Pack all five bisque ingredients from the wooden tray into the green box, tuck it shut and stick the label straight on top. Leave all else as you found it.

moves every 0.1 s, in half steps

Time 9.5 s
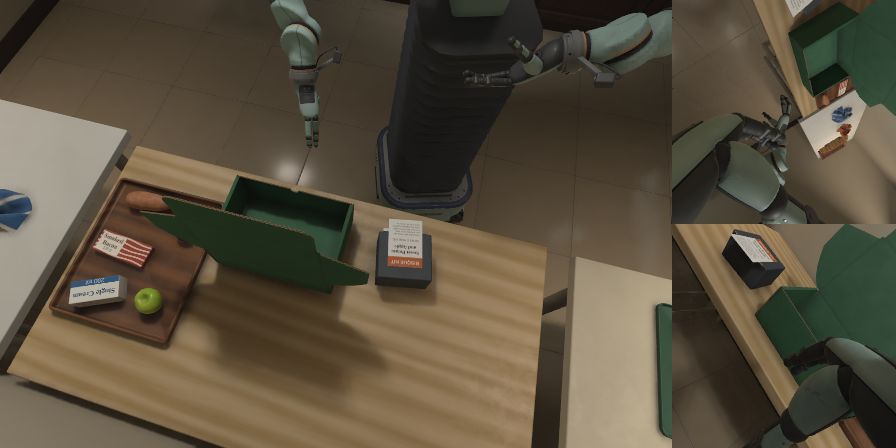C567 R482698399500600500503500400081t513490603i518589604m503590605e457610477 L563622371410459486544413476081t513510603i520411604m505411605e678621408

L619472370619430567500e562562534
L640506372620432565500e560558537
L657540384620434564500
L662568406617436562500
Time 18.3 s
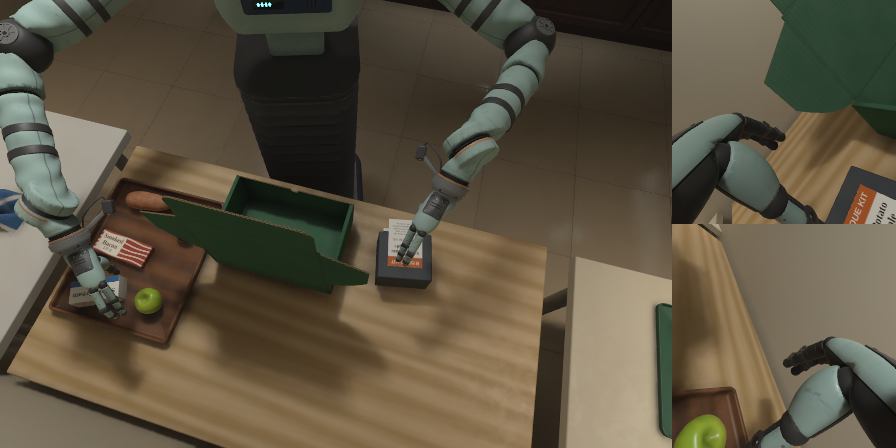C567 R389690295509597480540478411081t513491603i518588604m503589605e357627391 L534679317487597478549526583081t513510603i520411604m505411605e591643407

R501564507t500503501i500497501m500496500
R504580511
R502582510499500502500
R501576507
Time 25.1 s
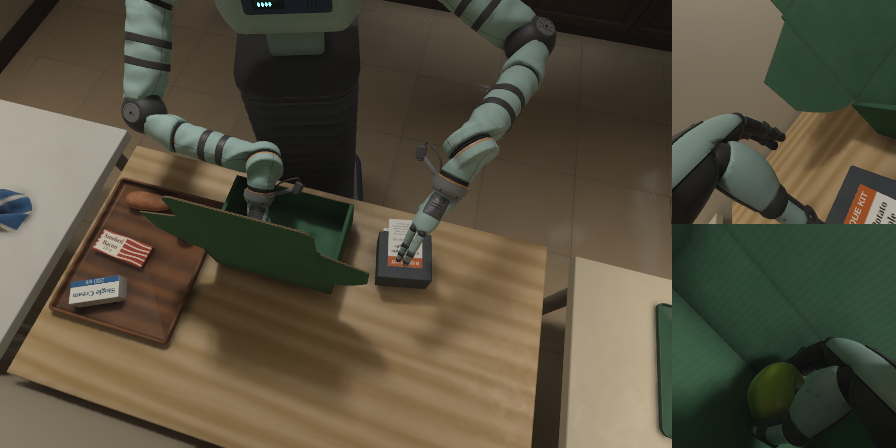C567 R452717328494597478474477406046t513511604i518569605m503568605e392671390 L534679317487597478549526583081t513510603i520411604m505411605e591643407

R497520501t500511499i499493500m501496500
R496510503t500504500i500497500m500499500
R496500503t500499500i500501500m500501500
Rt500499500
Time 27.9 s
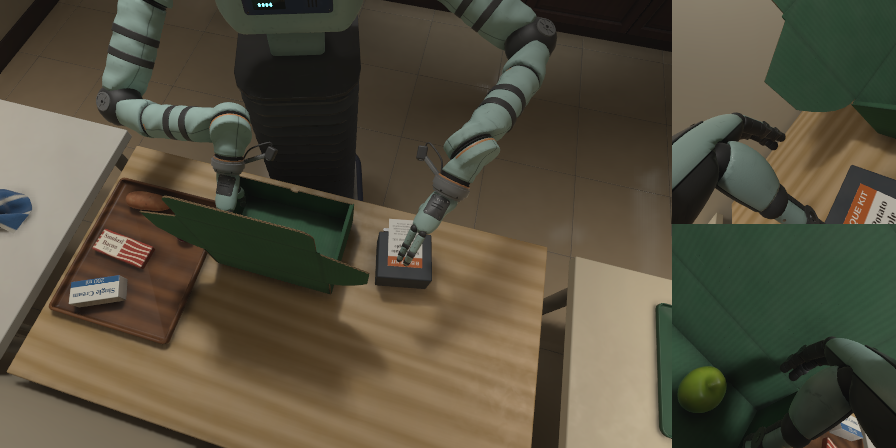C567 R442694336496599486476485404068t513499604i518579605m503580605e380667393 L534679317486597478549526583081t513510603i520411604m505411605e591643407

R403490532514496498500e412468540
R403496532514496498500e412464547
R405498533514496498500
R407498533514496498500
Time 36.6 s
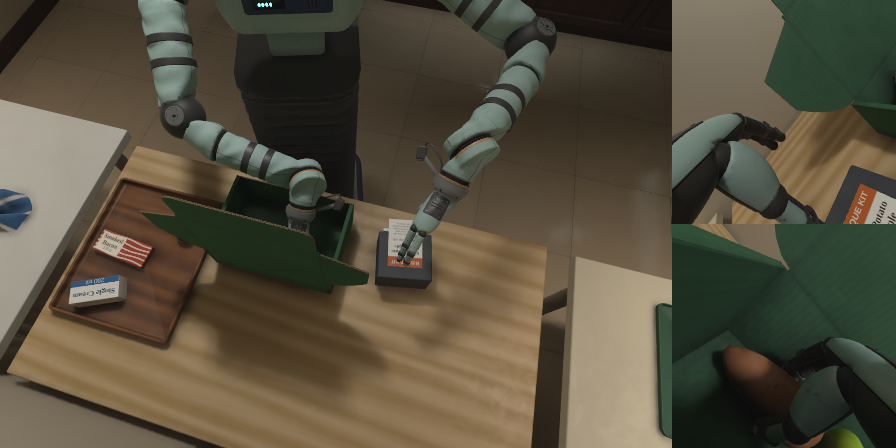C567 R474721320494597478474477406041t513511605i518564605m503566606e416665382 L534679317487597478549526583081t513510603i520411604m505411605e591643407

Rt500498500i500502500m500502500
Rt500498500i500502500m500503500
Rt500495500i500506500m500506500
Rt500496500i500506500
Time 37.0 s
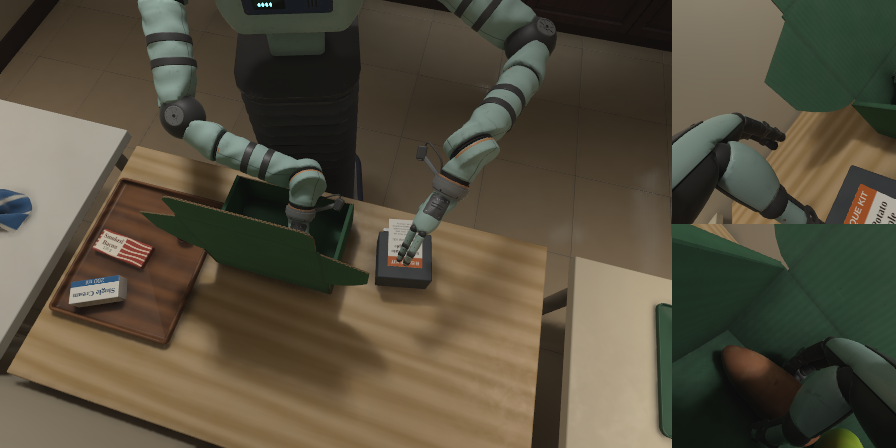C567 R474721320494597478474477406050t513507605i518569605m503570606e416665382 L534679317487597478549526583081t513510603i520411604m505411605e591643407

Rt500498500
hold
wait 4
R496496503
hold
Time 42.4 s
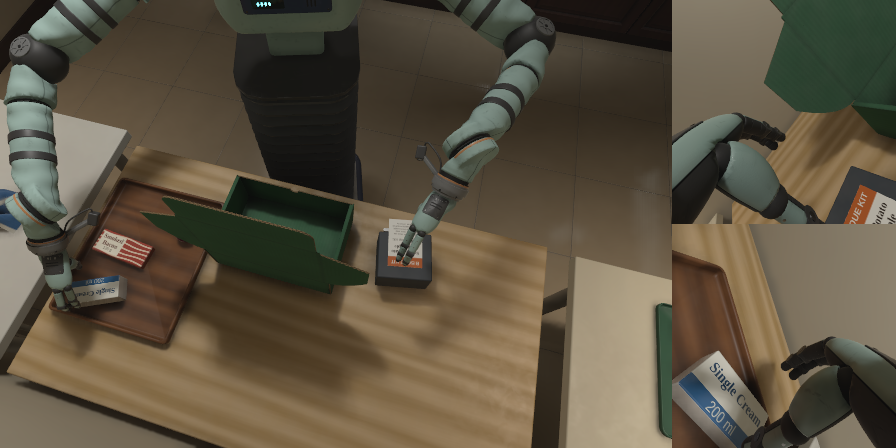C567 R358702301476597496516500401073t513497605i518582605m503582606e356639396 L534679317487597478549526583081t513510603i520411604m505411605e591643407

R504518506
R505540509
R503550508499502502500
R501554507
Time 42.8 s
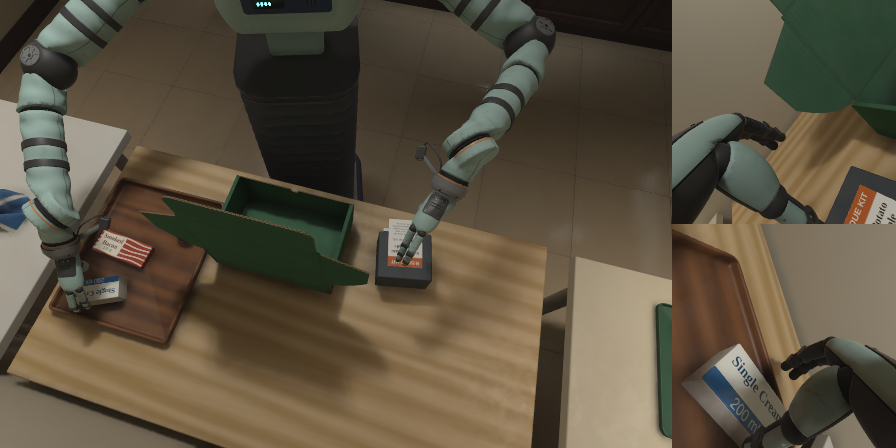C567 R358712302476597496515500401073t513497605i518582605m503582606e357643396 L534679317487597478549526583081t513510603i520411604m505411605e591643407

R502548505
R503538504
R501528503
R501518503500500500500
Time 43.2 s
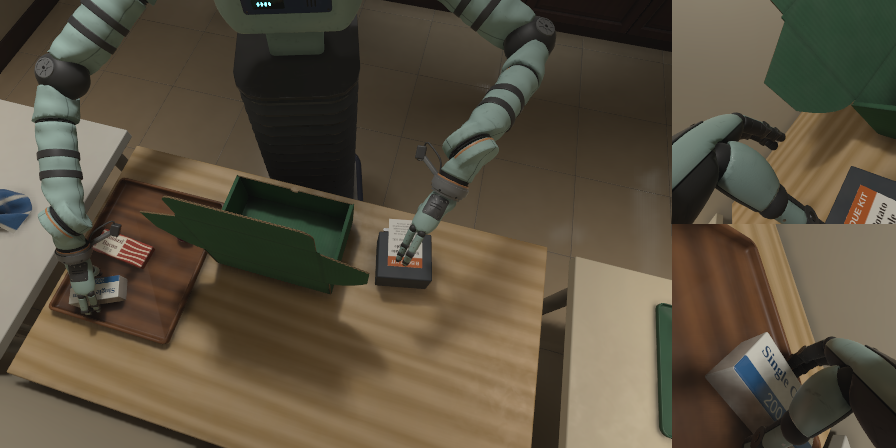C567 R358720302476597496515500401073t513497605i518582605m503582606e361648394 L534679317487597478549526583081t513510603i520411604m505411605e591643407

R501508503
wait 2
R501496503t500502500i500498500m500498500
Rt500507500i500492500m500492500
Rt500511500i500489500m500489500
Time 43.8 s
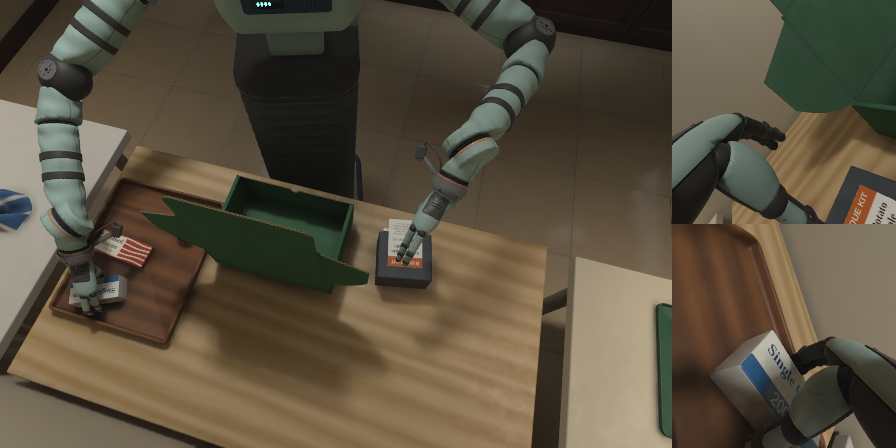C567 R358721302476597496515500401067t513499605i518579606m503579606e362649394 L534679317487597478549526583081t513510603i520411604m505411605e591643407

Rt500510500i500489500m500488500
Rt500509500i500495500m500495500
Rt500503500i500496500m500495500
Rt500500499i500499500m500499500
Rt500505499i500496499m500497499
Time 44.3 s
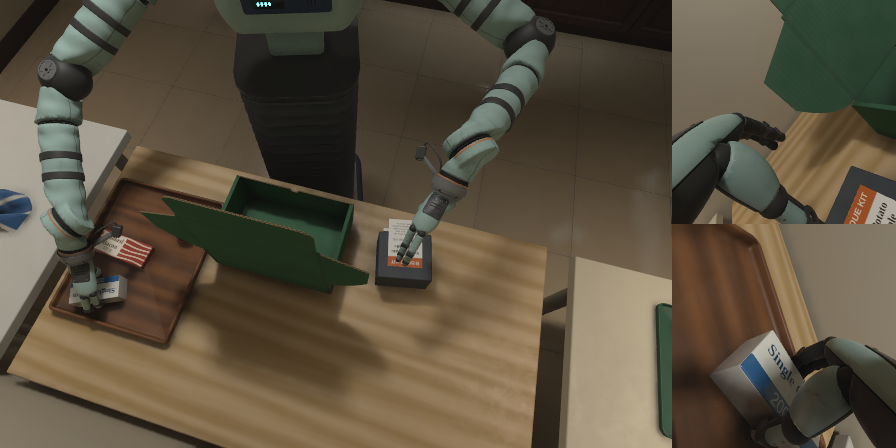C567 R359721302476597496515500401050t513507604i518570606m503570606e362649394 L534679317487597478549526583081t513510603i520411604m505411605e591643407

Rt500511499i500493499m500496499
Rt500513499i500492499m500496499
R501492503t500515499i500490499m500493499
R501474503
R501452503
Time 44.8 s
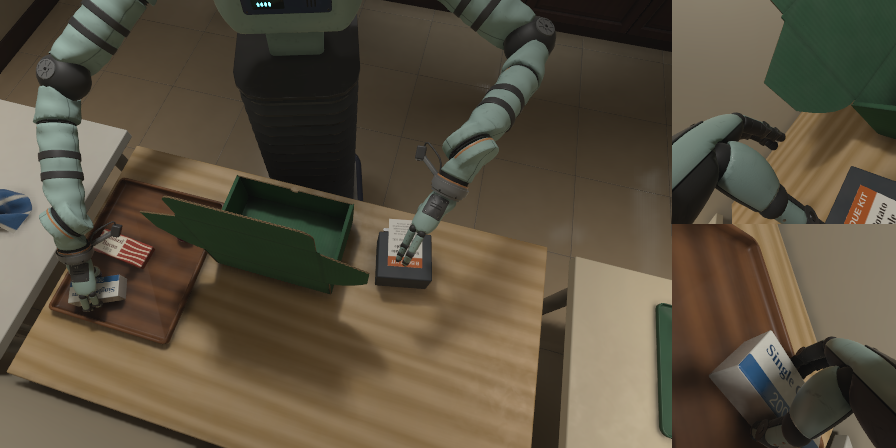C567 R358719302476597496515500401047t513509604i518568605m503568605e361648395 L534679317487597478549526583081t513510603i520411604m505411605e591643407

R505440504
R506434507
R512434512e476462509
R516440517e478462509
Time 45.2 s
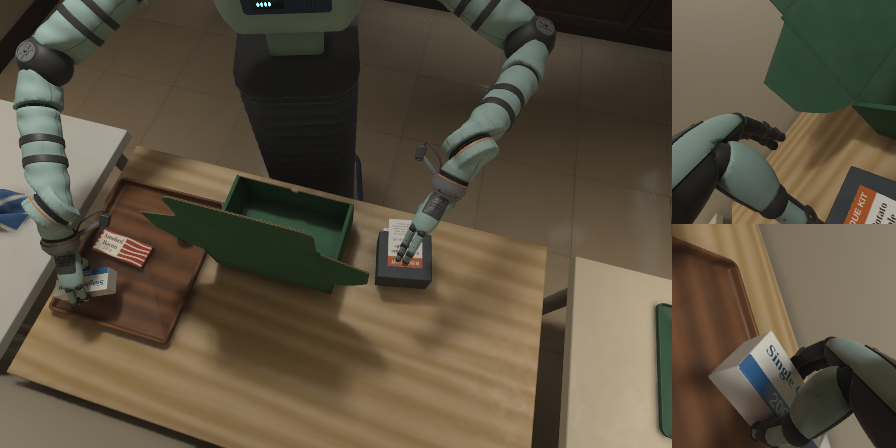C567 R360706303476597496515500401046t513509605i518567605m503568605e355641397 L534679317487597478549526583081t513510603i520411604m505411605e591643407

R516452517
R515462516
R508478511
R505492504
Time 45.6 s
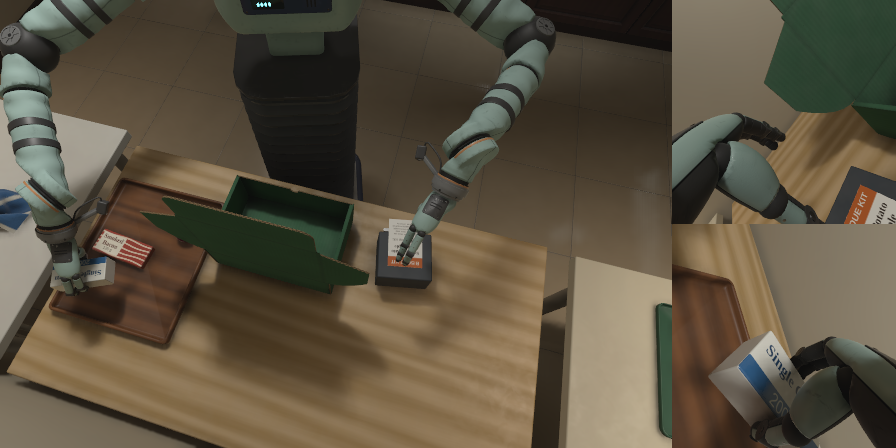C567 R362699306476597496515500401046t513509605i518567605m503568605e352636400 L534679317487597478549526583081t513510603i520411604m505411605e591643407

hold
hold
R516492523500502500500
R533488547500504500500
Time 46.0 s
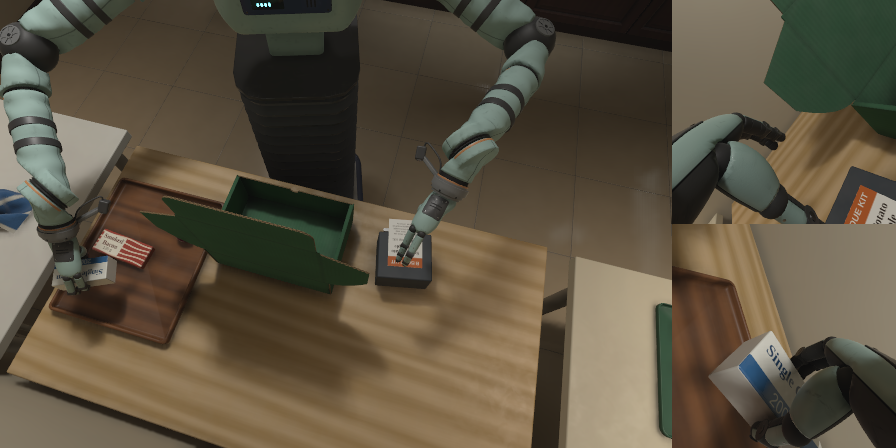C567 R364699308476597497514500401046t513509605i518567605m503568605e351635401 L534679316487597478549526583081t513510603i520411604m505411605e591643407

R546484566500506500500
R556482577500510500500
R564482581500510500500
R566484580503508499500
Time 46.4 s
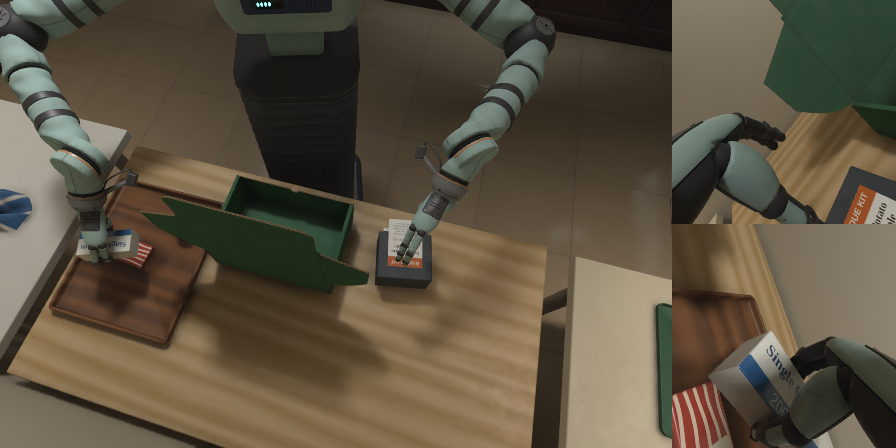C567 R375696323476597497508499400046t513509605i518567605m503568605e346632408 L534679317487597478549526583081t513510603i520411604m505411605e591643407

R570484577503508499500t501515498
R573482574500510500500
R578482568500510500500
R585484560503510499500
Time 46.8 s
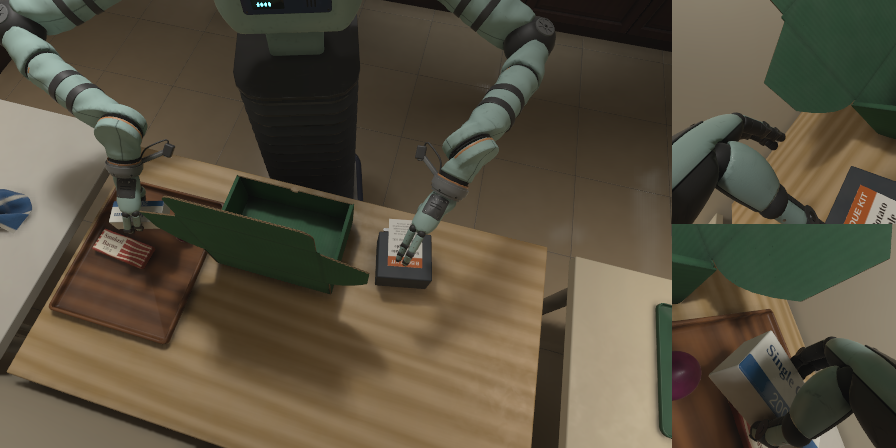C567 R391693339476597499501499400046t513509604i518567605m503568605e345633409 L534679317487597478549526583081t513510603i520411604m505411605e591643407

R592484539503510499500
R599486516502508501500
R601490492502508501500e568536422
R599492474500510500500e580530419
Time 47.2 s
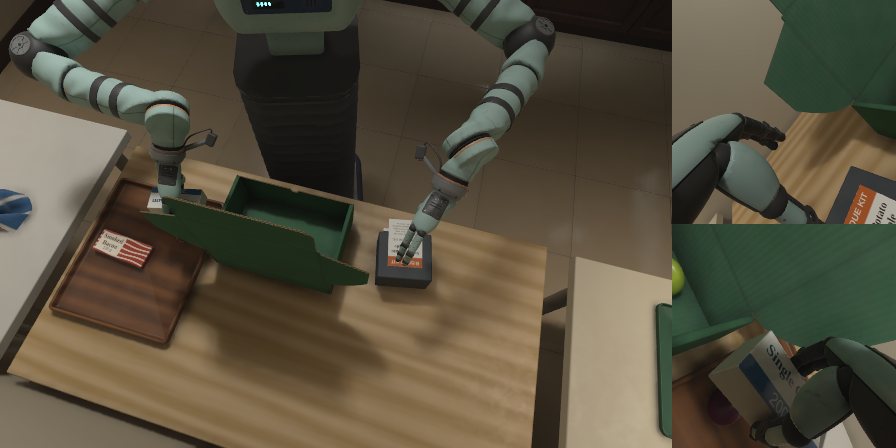C567 R412691343476597502494500400046t513509604i518567605m503568605e356641396 L534679317487597478549526583081t513510603i520411604m505411605e591643407

R599494469500510500500
R600496472500508500500
R600496481498508499500
R600498490498508499500
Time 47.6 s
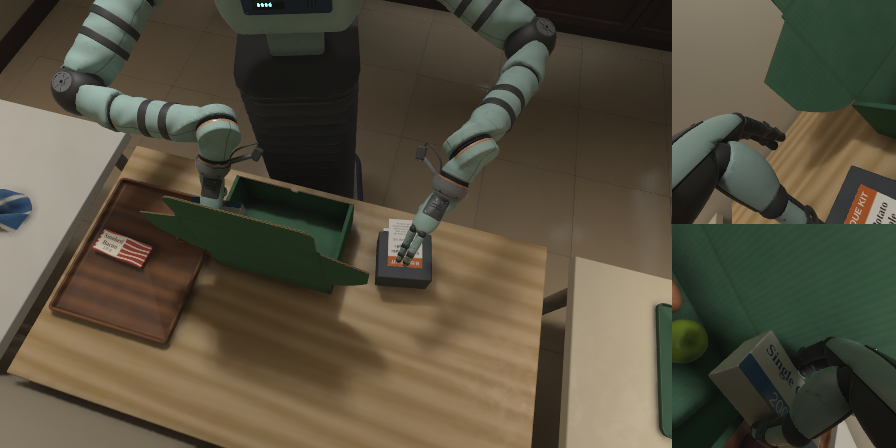C567 R434691337476597504486500401046t513509604i518567605m503568605e376646381 L534679316487597478549526583081t513510603i520411604m505411605e591643407

R600500494498508499500
R601502497499508497500
R599506500501508498500
R598512502500508500500
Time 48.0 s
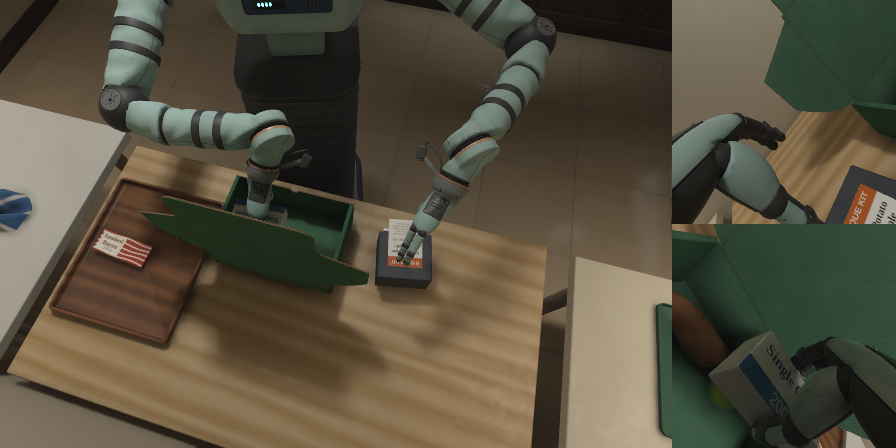C567 R457693336476597506479501402046t513509604i518567605m503568605e399648374 L534679317487597478549526583081t513510603i520411604m505411605e591643407

R592526502498508499500
R579540502498508499500
R547554504499506497500
R517564506
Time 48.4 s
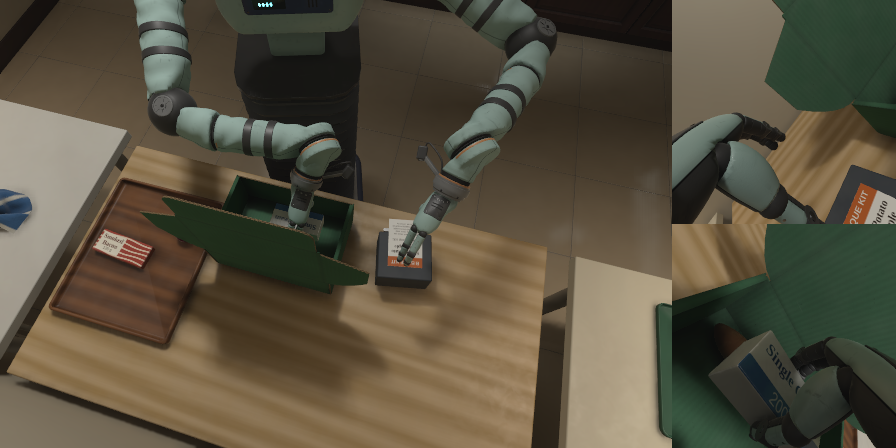C567 R475702336476597507473500404046t513509604i518567605m503568605e418652375 L534679317486597478549526583081t513510603i520411604m505411605e591643407

R501566507
R497562507
R496552505498500499500
R496540503
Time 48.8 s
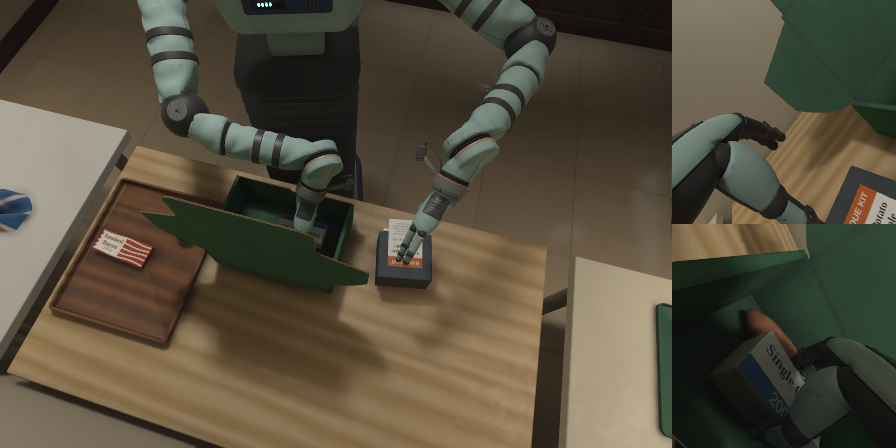C567 R475715337477597507473500404046t513509604i518567605m503568605e421658378 L534679317487597478549526583081t513510603i520411604m505411605e591643407

R498528504
R496518503t500511499i499493499m500495499
R496506503t500504500i500498500m500498500
Rt500499500i500501500m500501500
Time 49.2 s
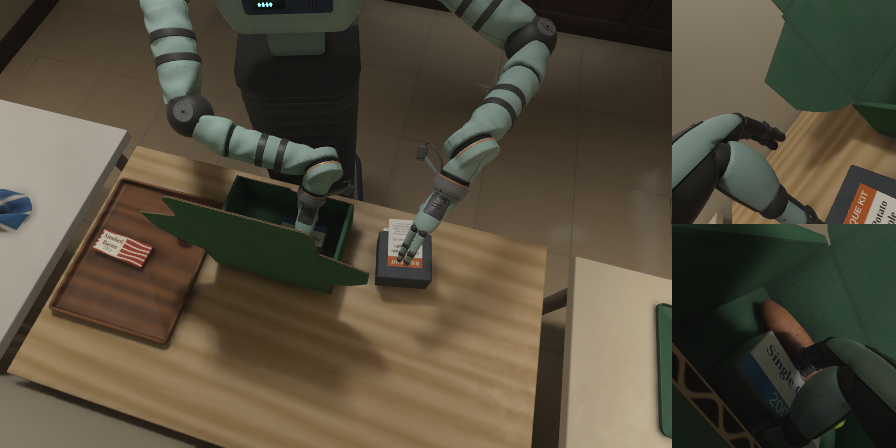C567 R475721337477597506473500404047t513509604i518568605m503568605e422660379 L534679317487597478549526583081t513510603i520411604m505411605e591643407

Rt500499500i500501500m500502500
Rt500499500i500502500m500502500
Rt500498500i500502500m500503500
Rt500496500i500505500m500505500
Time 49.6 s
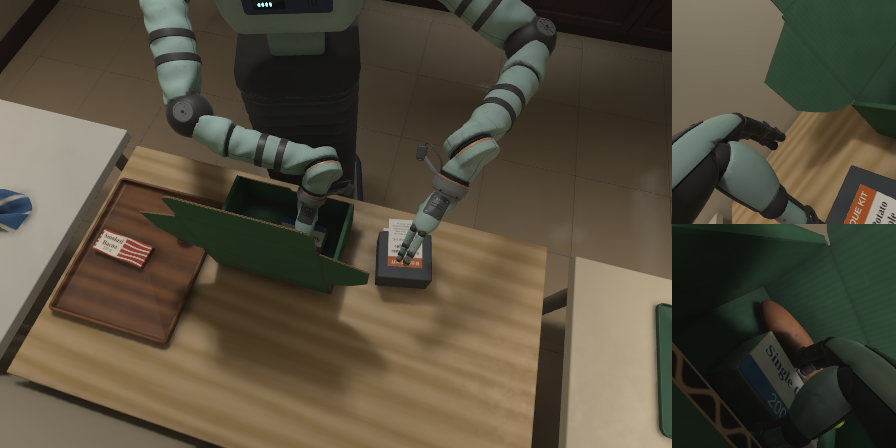C567 R475721337477597506473500404052t513506604i518570605m503570605e422660379 L534679317487597478549526583081t513510603i520411604m505411605e591643407

hold
Rt500499500
hold
hold
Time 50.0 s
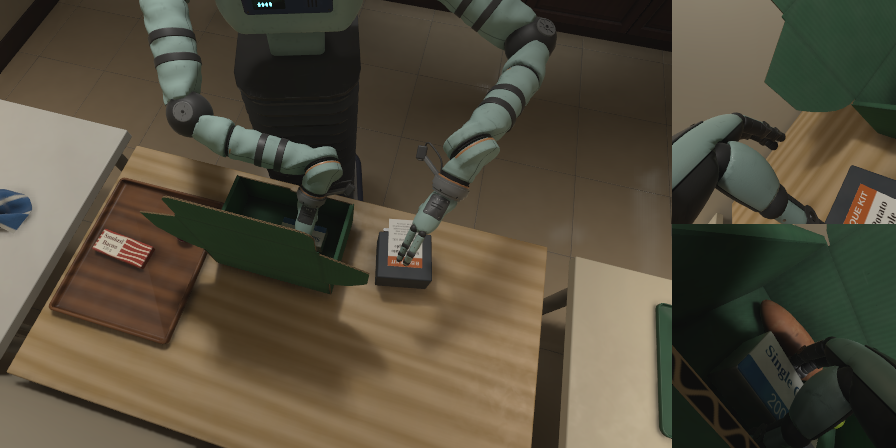C567 R475721337477597506473500404058t513503604i518574605m503574605e422660379 L534679317487597478549526583081t513510603i520411604m505411605e591643407

hold
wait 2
R495498502
hold
hold
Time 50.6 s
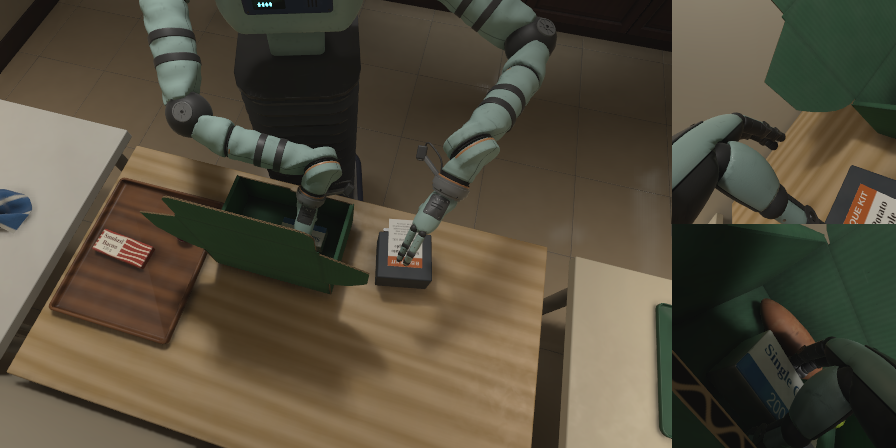C567 R475721337477597506473500404058t513503604i518574605m503574605e422660379 L534679317487597478549526583081t513510603i520411604m505411605e591643407

hold
R498472504e497486492
R498448504e492478485
R496434498
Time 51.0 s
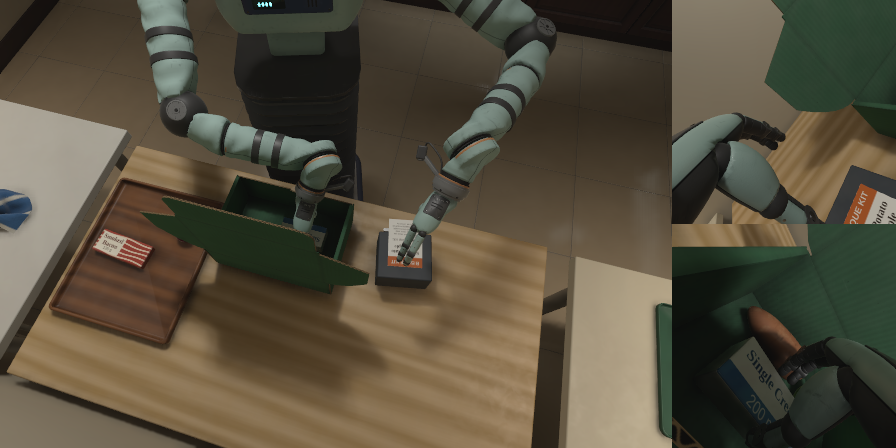C567 R475714337477597506473500404058t513503604i518574605m503574605e420658378 L534679317487597478549526583081t513510603i520411604m505411605e591643407

R495428497t499498500i500503500m500503500
R488418503t499492500i500508500m500508500
R474416512501502498500t500490500i500510500m500510500
R446434521500502496500
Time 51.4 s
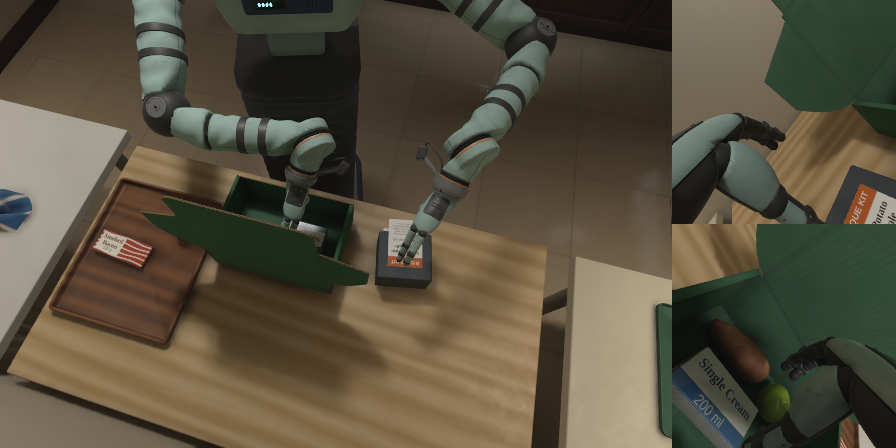C567 R471697338479597506473500404076t513495605i518583605m503583606e415652374 L534679317486597478549526583081t513510603i520411604m505411605e591643407

R418458528498502495500
R405474528
R399484527499502497500
R399490525500504496500
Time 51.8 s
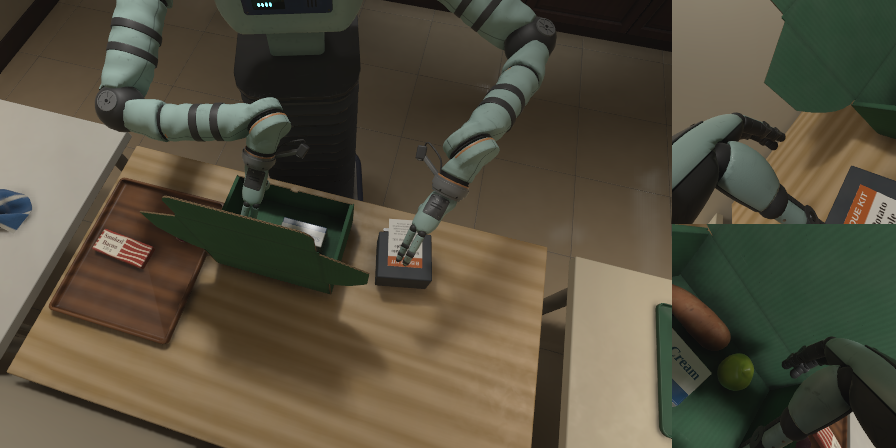C567 R453693343482598505472499404079t513493604i518585605m503585605e393650376 L534679317487597478549526583081t513510603i520411604m505411605e591643407

R399494525500504496500
R399494523500502496500
R399496523500502496500
R399498517498504495500
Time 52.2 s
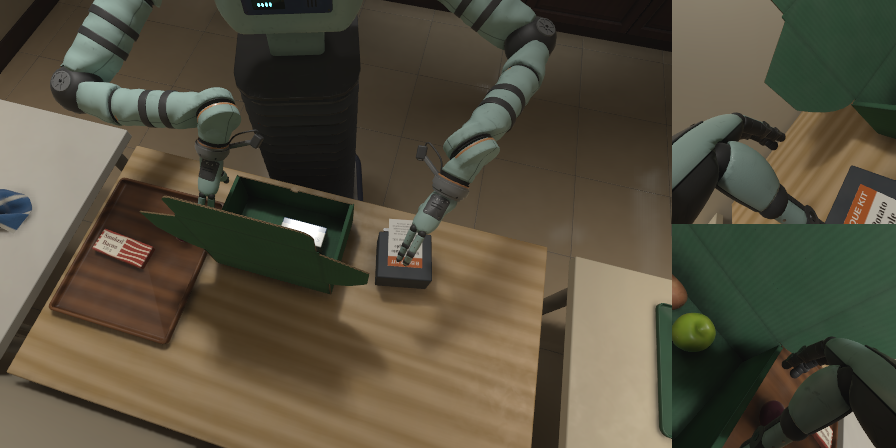C567 R428691348487599504470500405079t513493604i518585605m503585605e371648386 L534679317486597478549526583081t513510603i520411604m505411605e591643407

R398502509498504495500
R398504500498502495500
R400506492498502495500
R402508482
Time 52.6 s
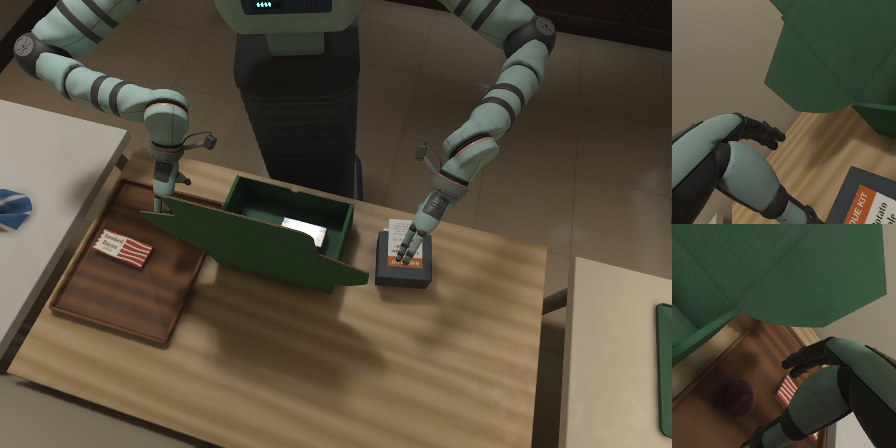C567 R408693347491600503469500405079t513493604i518585605m503585605e352643402 L534679317487597478549526583081t513510603i520411604m505411605e591643407

R403510476497502496500
R405512471498504495500
R409514468498502495500
R411514464496502494500
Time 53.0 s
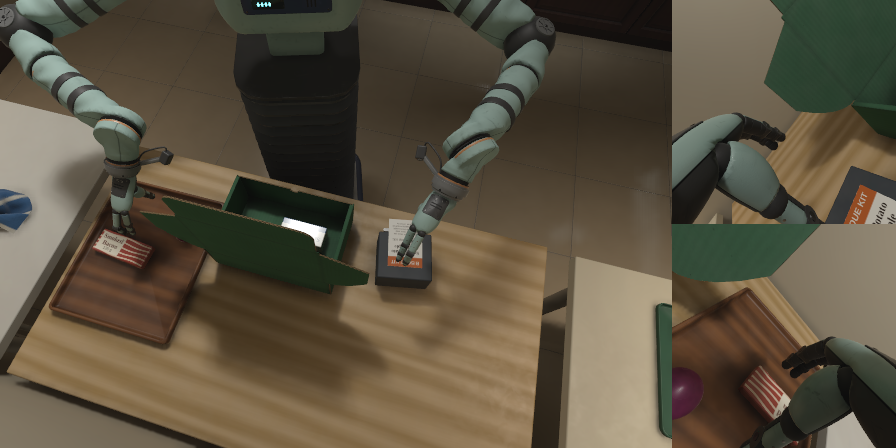C567 R385697339495600502467500406079t513493604i518585605m503585605e344637413 L534679317487597478549526583081t513510603i520411604m505411605e591643407

R411516463496502494500
R417520465498502495500
R429520468498502495500
R448520475497502496500
